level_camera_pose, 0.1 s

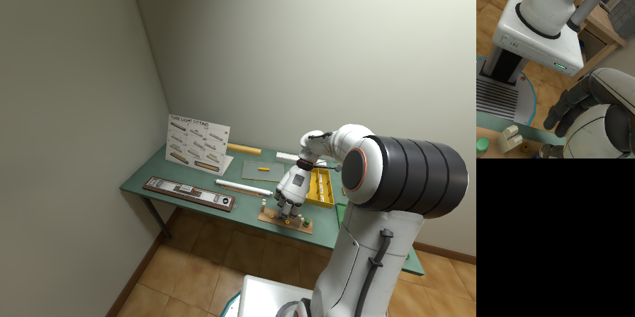R 227 633 383, -2 100 1, -55 0 -84, 20, tips 21 46 177, 33 88 178, 9 87 178, -14 57 94, -31 56 85. Base. Camera 752, 0 67 75, 100 0 0
R557658346498600501445500416020t500500500i500500500m500500500r500500500l500500500 B500500500

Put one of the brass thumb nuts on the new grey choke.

R558662346500600500447500415020i501500500
